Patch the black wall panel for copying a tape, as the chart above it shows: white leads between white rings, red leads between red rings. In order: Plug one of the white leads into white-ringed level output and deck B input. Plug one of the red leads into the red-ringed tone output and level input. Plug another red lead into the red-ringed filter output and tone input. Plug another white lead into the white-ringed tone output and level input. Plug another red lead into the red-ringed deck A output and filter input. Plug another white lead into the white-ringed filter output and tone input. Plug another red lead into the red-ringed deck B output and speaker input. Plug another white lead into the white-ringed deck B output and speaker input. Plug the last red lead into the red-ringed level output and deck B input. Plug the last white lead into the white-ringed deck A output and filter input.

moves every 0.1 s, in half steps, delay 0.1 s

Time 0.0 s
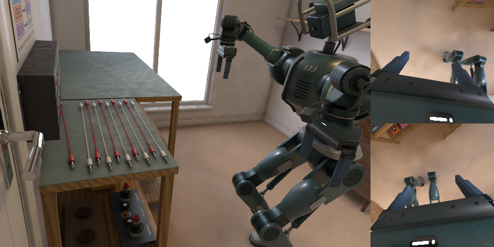C524 R546567543500600500486500599110e572523612 L582580378500600501486499599110e657532375

hold
R500494500 L500494500
R500480500e500482500 L500480500e500482500
R500462500e500464500 L500464500e500464500
R500452500e500454500 L500452500e500454500
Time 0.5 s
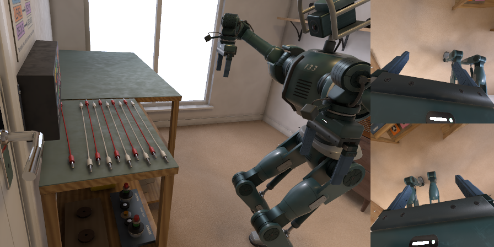C524 R546564543500600500486500599110e572522612 L582577378500600501486499599110e657532375

R500450500e500454500 L500450500e499458498
R500454500e500454500 L500454500e500456500
R500468500e501458502 L500466500e501454502
R500486500
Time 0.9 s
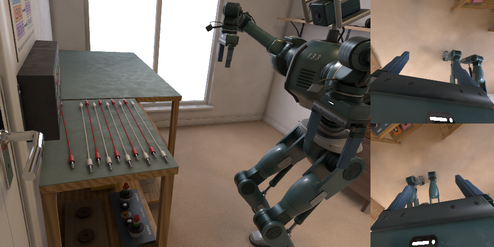C524 R546554543500600500486500599110e572512611 L582567378500600501486499599110e657522374

hold
hold
hold
hold
hold
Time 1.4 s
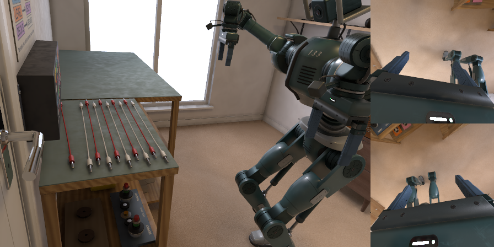C524 R546553543500600500486500599110e572510612 L582566378500600501486499599110e657519375

L497500499
L493504499499502503500
L486508498496502506500
L479512497494504510500
L471516496493506512500
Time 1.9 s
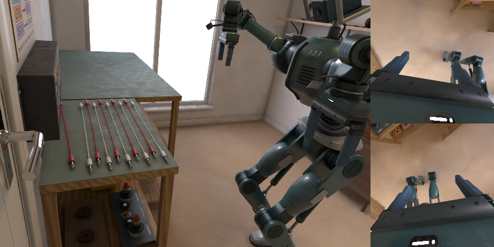C524 R546553543500600500486500599110e572510612 L581567378498600499487500599110e657519374

L462520496490510516500e489524492
L454522498489512519500
L445522500486514522500
L436522505485516525500
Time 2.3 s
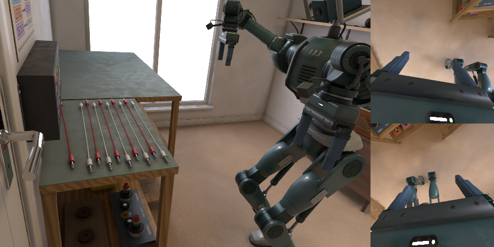C524 R546553543500600500486500599110e572509612 L573571377487599493493506600110e655523373

L426518512484518530500e482534491
L418512518484522535500e476538492
L411504528483526539500e474538493
L406496539483532542500
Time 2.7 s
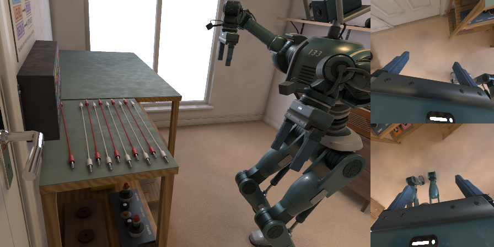C524 R546553543500600500486500599110e572509612 L558574379466593486504517599110e651530371

L401484553480536545500
L401470562478540551500
L400452569473544555500
L405434575468548558500e466532499
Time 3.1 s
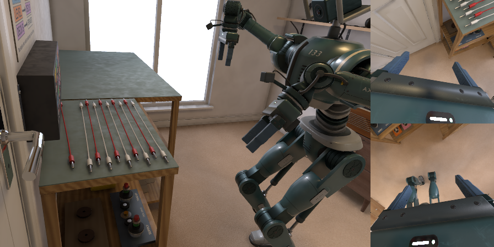C524 R546553543500600500486500599110e572509612 L538572389435575486519534592110e644539370

L411416581464550562500e467526501
L422400587456552566500e465518501
L438394597448554567500e463520502
L455388609440554569500e462518503
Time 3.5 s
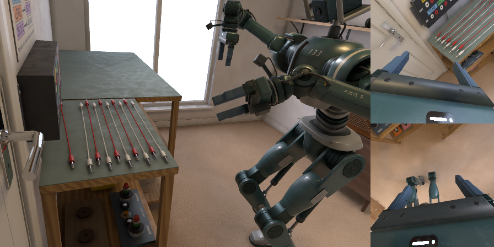C524 R546553543500600500486500599110e572509612 L520555406407538500527566570110e637545370

L477392622436554569500e457520508
L499400636432554571500e457514508
L521418648429556573500e455512508
L540436656425556574500e452508510
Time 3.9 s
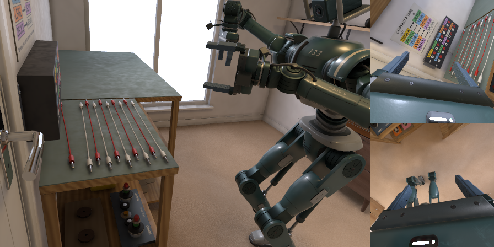C524 R546553543500600500486500599110e572509612 L514533431405496531504597525110e628549372

L559460658423556575500
L575486655421556576500
L586516645420554577500e450500516
L591542632419554575500e447496519
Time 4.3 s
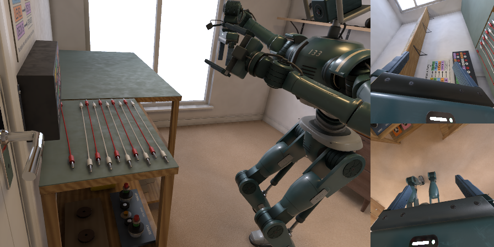C524 R546553543500600500486500599110e572509612 L526524463434480572453586480110e617550374

L588568613418554573500
L581590589417552572500
L572606565416552570500
L557614539417550567500
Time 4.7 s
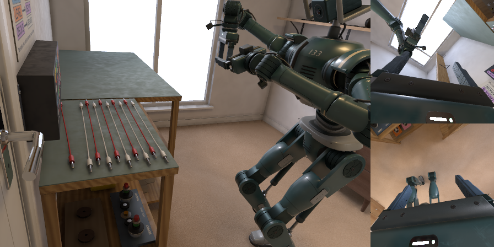C524 R546553543500600500486500599110e572509612 L544537488472506596409531472110e607548378

L538618515416548565500e452482525
L521616492417546563500
L502606472419544557500
L484592454422540554500
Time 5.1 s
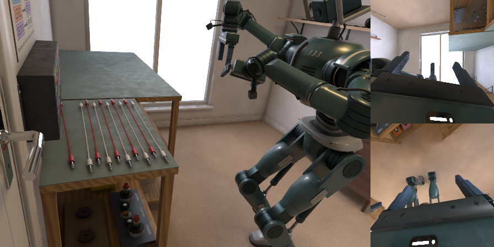C524 R546553543500600500486500599110e572510612 L553561492491553584403475505110e597544382

L472576442422536549500
L461558434423532547500
L455538431428526544500e470476526
L451520431431522540500
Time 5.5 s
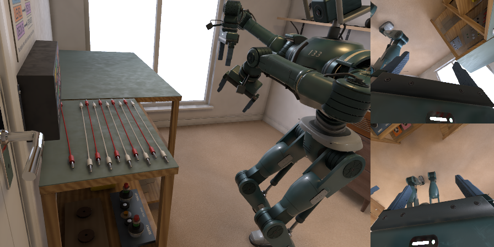C524 R546553543500600500486500599110e572510612 L548578481483587547424458550110e590537387

L449506431435518536500
L451492435439516534500
L453480440443512530500e481480520
L459472449451508526500
